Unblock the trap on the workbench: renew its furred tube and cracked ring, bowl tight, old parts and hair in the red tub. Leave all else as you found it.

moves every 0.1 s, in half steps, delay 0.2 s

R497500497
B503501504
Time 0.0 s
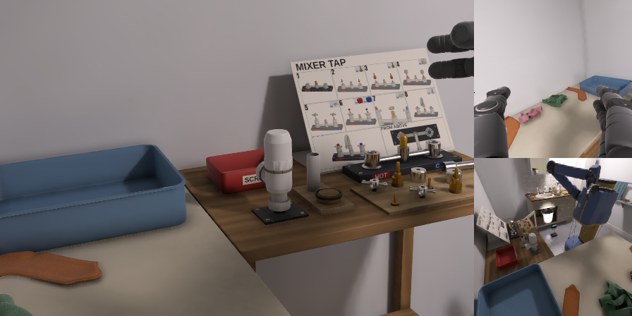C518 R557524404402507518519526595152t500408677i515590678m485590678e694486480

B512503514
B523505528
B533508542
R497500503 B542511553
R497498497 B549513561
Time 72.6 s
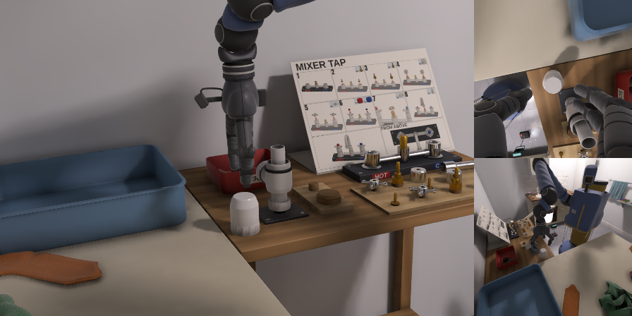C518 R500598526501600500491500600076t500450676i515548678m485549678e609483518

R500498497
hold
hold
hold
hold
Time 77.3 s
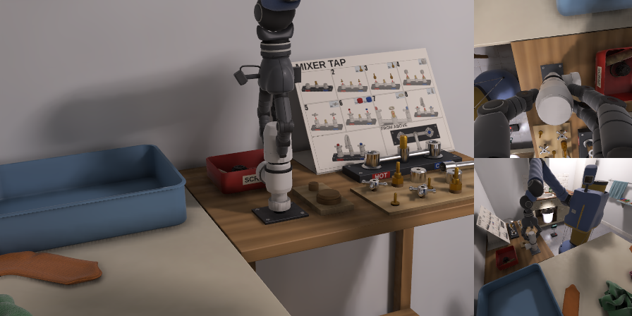C518 R518588544500600501483499599048t500465676i515535678m485535678e627475522

hold
hold
hold
hold
R500496497
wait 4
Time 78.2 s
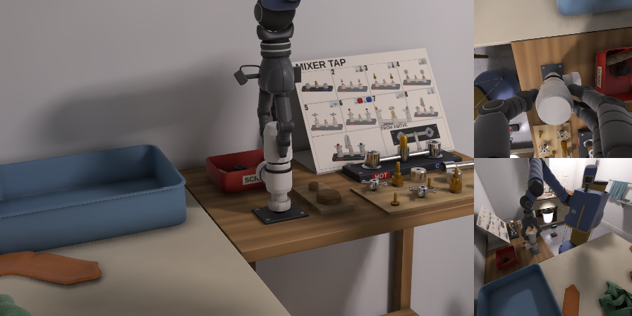C518 R518588545500600500483500599048t500465676i515535678m485535678e628475522

R502498496
R502500496
R502504496
R500506497
R500506497
R500506497
R500506497
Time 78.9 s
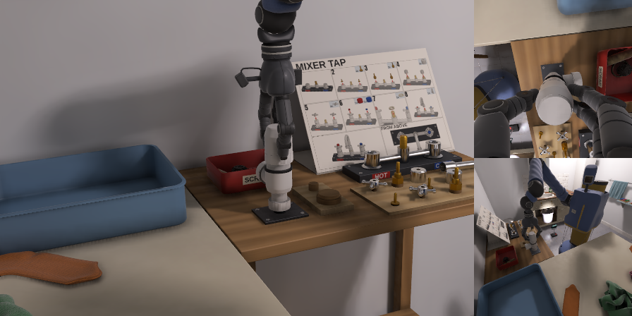C518 R519590544500600500483500599048t500465676i515535678m485535678e628476523

R500504497
R500496497
hold
hold
hold
hold
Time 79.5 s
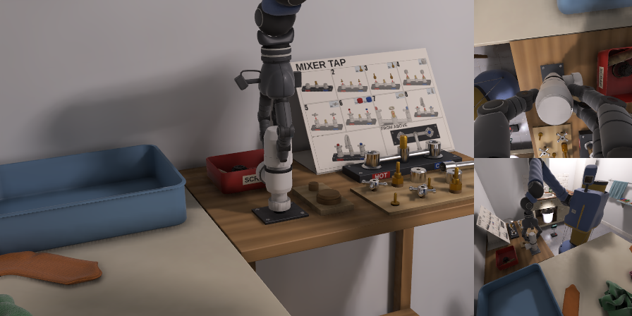C518 R519591544500600500483500599048t500465676i515535678m485535678e627476523

hold
R500496497500544500500
R500498497497588500500e500544543
R500498497497606500500
R500498497500606500500
R500496497500604500500
R500496497500602500500
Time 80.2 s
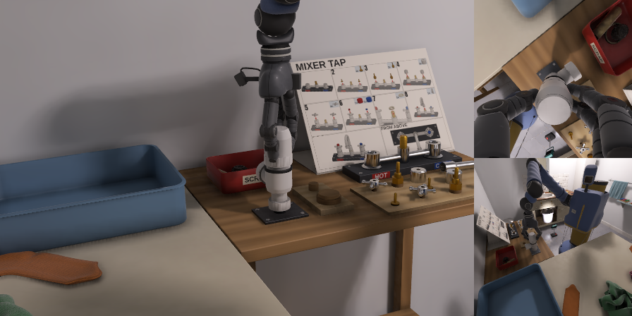C518 R518591544500600500551500586048t500464676i515534678m485534677e628484531

R500498497499602498500
R500498497499602498500m500489498
R500498497500602500500
R502496499500602500500
R502498499500600500500e493526517
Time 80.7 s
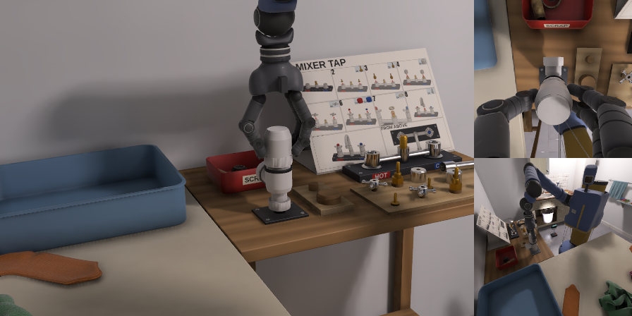C518 R518591545500600500600500510048t500464676i515534678m485534677e628493538

R502498499500596500500
R502498499500592500500e494516508
R502498499500590500500
R502498499502588499500e495498497
R503498500499588498500e496490493
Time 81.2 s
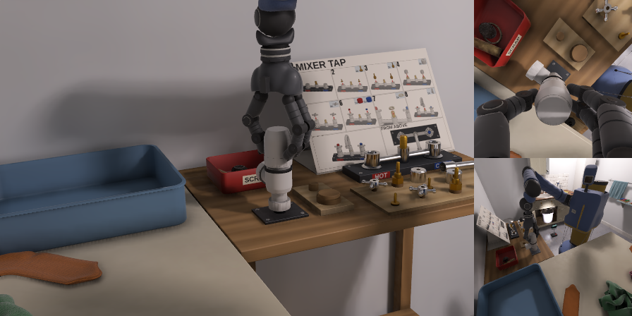C518 R518591545500600500571500429048t500464677i515534678m485533678e628498541

R504496499500590500500
R504498499500590500500e498512507
R504498499500590500500e496496495
R505496496502590499500
R505498496500590500500e495512507
